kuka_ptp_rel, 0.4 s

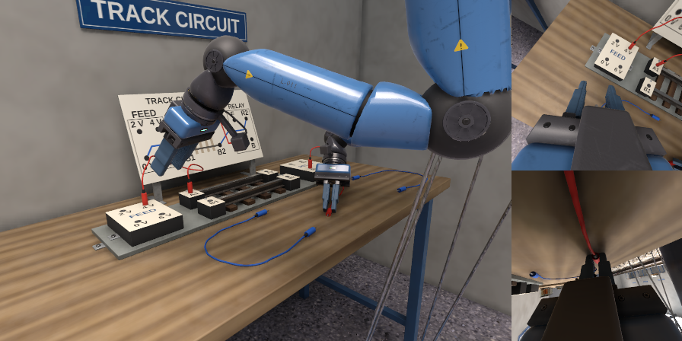R joints -1 3 73 37 -97 61, 363 -77 19, -32 59 -74, -88 -47 1, 12. L joints 20 -18 129 0 -71 0, 434 344 209, 61 22 -76, 34 -94 0, 38. Torso joints 794. Base. Camera -102 607 342, 72 -65 -26, -68 -74 -4

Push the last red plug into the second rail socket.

R: PTP_REL {A1 -1.06, A2 -1.59, A3 11.07, A4 -2.66, A5 -3.31, A6 2.03}
R: GRIP(0.0)
